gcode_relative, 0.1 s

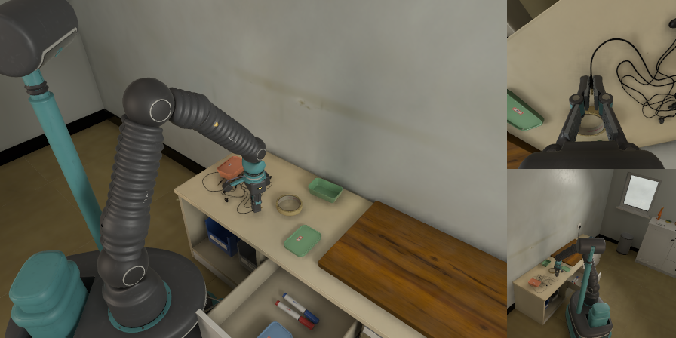R 405 292 438, 0 0 -100, -35 94 0, 4. Camera 399 -596 1282, 0 79 -61, 100 -4 -4

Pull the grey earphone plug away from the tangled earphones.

G91 G1 X-2.0 Y-3.7 Z0.2 A0.0 B-0.1 C-4.0 S0.0
